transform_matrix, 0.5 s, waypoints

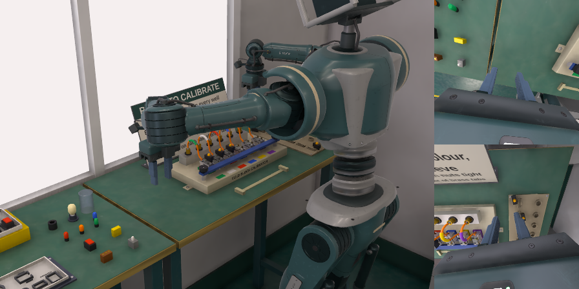R 563 -266 131, 0 0 -100, 20 -98 0, 32. L 365 358 126, 0 0 -100, 2 -100 0, 40. Base. Camera -692 1211 849, 64 -65 -42, -71 -70 0
right matrix: 0.980 0.198 0.000 0.563 0.198 -0.980 -0.002 -0.266 0.000 0.001 -1.000 0.131; gripper: 0.032
left matrix: 1.000 0.019 0.004 0.365 0.019 -1.000 -0.002 0.358 0.004 0.002 -1.000 0.126; gripper: 0.040
base: 0.000 0.000 0.000

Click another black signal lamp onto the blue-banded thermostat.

right matrix: 0.976 0.216 0.008 0.575 0.216 -0.976 -0.004 -0.290 0.007 0.006 -1.000 0.058
left matrix: 1.000 0.017 0.005 0.364 0.017 -1.000 -0.002 0.358 0.004 0.002 -1.000 0.126
